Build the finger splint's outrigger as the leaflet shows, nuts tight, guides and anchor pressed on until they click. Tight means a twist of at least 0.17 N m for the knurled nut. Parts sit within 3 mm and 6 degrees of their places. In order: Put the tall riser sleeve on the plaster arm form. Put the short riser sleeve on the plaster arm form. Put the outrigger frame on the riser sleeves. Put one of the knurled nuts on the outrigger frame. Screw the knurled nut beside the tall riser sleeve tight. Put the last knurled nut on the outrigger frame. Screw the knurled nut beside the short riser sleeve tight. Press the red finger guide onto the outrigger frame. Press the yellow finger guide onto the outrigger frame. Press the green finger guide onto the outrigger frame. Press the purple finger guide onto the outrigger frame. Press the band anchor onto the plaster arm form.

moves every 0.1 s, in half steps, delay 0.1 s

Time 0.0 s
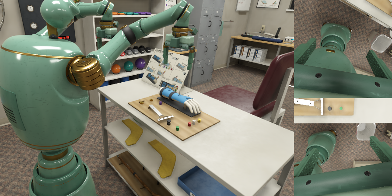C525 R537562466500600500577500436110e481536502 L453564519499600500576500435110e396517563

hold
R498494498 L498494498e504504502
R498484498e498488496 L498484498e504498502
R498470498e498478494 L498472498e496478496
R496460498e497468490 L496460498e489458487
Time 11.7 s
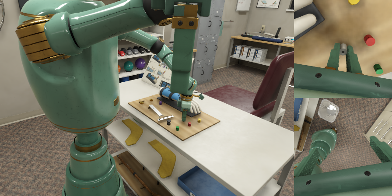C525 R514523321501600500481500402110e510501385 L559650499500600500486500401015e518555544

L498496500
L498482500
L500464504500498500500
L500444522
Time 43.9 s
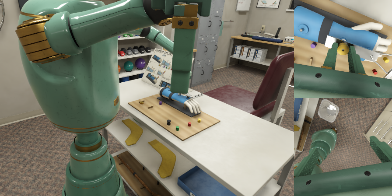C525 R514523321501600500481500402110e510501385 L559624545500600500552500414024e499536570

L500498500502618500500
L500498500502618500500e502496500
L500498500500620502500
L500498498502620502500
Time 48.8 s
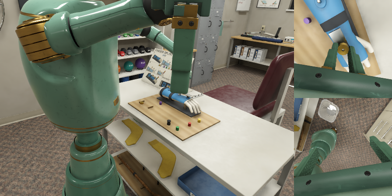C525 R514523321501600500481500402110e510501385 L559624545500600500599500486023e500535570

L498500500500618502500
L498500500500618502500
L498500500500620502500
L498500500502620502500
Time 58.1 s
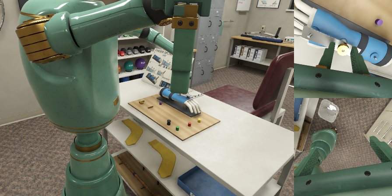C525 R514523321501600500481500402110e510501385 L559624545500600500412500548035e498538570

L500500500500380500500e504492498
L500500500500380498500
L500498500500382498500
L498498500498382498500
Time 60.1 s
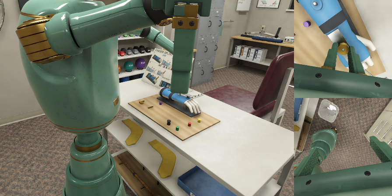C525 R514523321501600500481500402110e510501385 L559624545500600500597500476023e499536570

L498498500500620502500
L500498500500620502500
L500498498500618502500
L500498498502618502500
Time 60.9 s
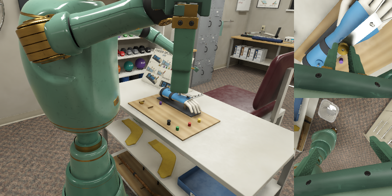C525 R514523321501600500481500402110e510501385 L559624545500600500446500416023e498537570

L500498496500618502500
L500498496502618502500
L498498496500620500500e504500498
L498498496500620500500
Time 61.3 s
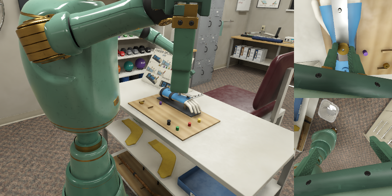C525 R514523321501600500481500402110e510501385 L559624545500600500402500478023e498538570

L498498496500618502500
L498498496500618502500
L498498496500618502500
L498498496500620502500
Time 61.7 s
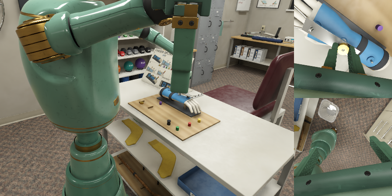C525 R514523321501600500481500402110e510501385 L559624545500600500422500562023e498538570

L496498496500620502500
L496498498500618502500e504500498
L496498498500610502500
L496498498500570502500
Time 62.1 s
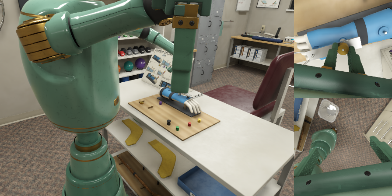C525 R514523321501600500481500402110e510501385 L559624545500600500498500600023e498539570

hold
hold
hold
L496498498500498502512
L496498498500490502500
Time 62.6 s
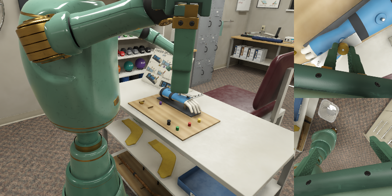C525 R514523321501600500481500402110e510501385 L559624545500600500519500598023e498539570

L498498498500448500500
L498500500500404500500
L498500500500384500500
L500500500500382500500
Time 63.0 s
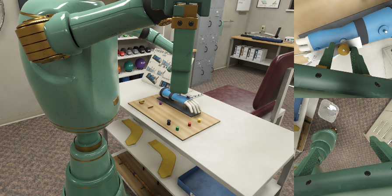C525 R514523321501600500481500402110e510501385 L559624545500600500482500598035e498539570

L500498500500382500500e506492498
L498498500500382498500
L500498500500380498500
L498500502500380500500
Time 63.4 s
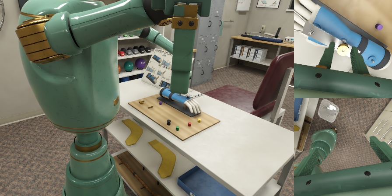C525 R514523321501600500481500402110e510501385 L559624544500600500412500548035e498538570

L500500500500382500500
L500500500500382500500
L498500500500382500500
L498498500500382498500
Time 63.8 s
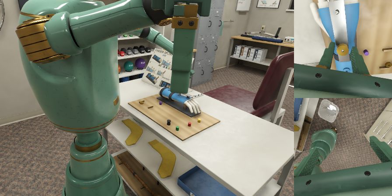C525 R514523321501600500481500402110e510501385 L559624545500600500408500461035e499538570

L500498500500380498500
L500500500498388500500e504492498
L498500500498432500500
L500498500500476500500
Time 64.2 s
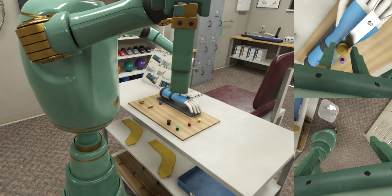C525 R514523321501600500481500402110e510501385 L559624545500600500471500404035e499537570

hold
hold
L500498500500502500479
L500498500500510500500
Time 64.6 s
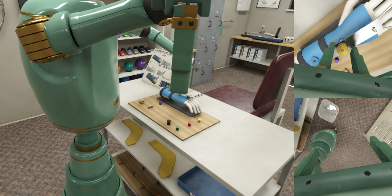C525 R514523321501600500481500402110e510501385 L559624545500600500481500402035e499537570

L500498500500540500500
L498500498500572500500
L498500498500586500500
L498500498500590500500
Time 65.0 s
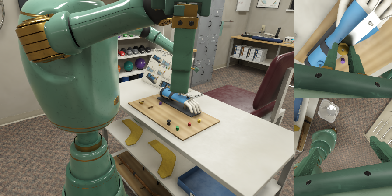C525 R514523321501600500481500402110e510501385 L559624545500600500447500415023e499537570

L498500498500590500500
L498500498500588502500
L498500498500576502500
L498500498500562500500
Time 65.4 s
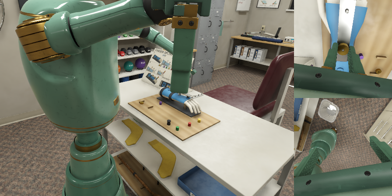C525 R514523321501600500481500402110e510501385 L559624545500600500409500459023e498538570

L498500498500556500500
L498500498500556500500
L498500498500556502500
L498500498500552502500
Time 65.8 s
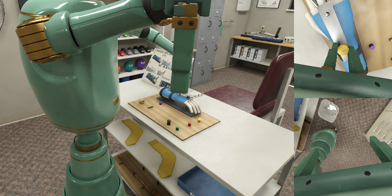C525 R514523321501600500481500402110e510501385 L559624545500600500400500502023e498538570

L498500498500540500500
L500498500500494500500
hold
hold
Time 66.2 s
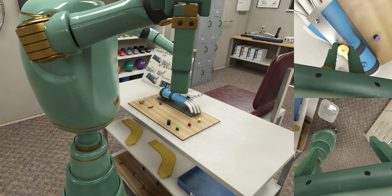C525 R514523321501600500481500402110e510501385 L559624545500600500403500523023e498538570

hold
hold
L500498500500518500500
L500498500500538500500
L500498500500548500500
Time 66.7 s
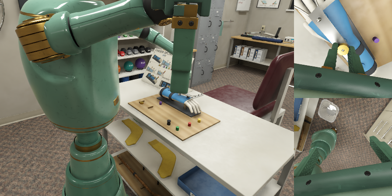C525 R514523321501600500481500402110e510501385 L559624545500600500404500528023e498539570

L500498500500546500500
L500498500500530500500
hold
hold
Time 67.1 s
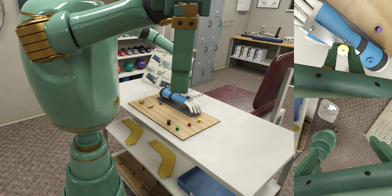C525 R514523321501600500481500402110e510501385 L559624545500600500414500551023e498539570

L498498500500502500513
hold
hold
L500500500
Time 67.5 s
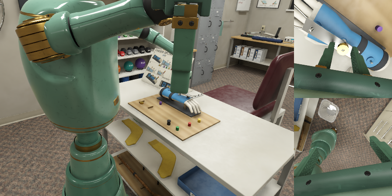C525 R514523321501600500481500402110e510501385 L559624545500600500415500552036e498539570

hold
hold
L498496500
L496484500500496500500
L490472501500488500503
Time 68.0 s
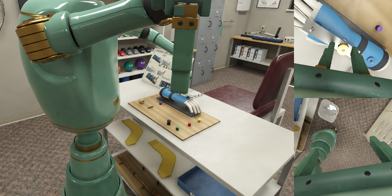C525 R514523321501600500481500402110e510501385 L559624545500600500415500553036e498539570

L464474503500476500500
L433482505500466500500
L411496507500458500500
L401512509500454500500
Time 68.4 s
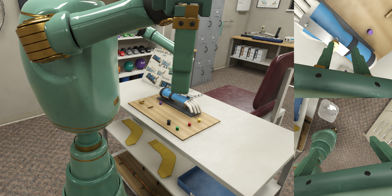C525 R514523321501600500481500402110e510501385 L552619546500600500407500538039e491534574

L403528509500452500500
L407540509500452500500
L409544507498454500500
L409546507498454500500
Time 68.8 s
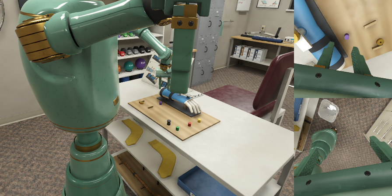C525 R514523321501600500481500402110e510501385 L531625548500600501400500503039e480529579

L407548509500454500500
L409548509500454500500
L417544508498456500500
L427538505498462500500
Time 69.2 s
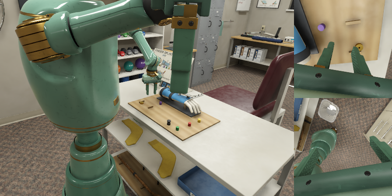C525 R514523321501600500481500402110e510501385 L511635550501600500405501468039e474526581

L446528504500472500500
L466518503500482500500
L484508501500492502500
hold
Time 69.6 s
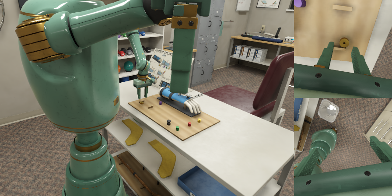C525 R514523321501600500481500402110e510501385 L499642551501600500415500448039e473526581

L498500500500500500500
hold
hold
L500512500
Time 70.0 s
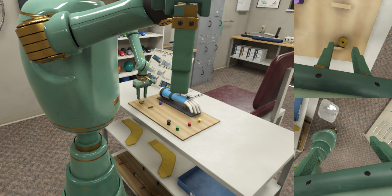C525 R514523321501600500481500402110e510501385 L499642551500600500415500447039e473526581

L500524500
L500530500
L500530500
L500528500
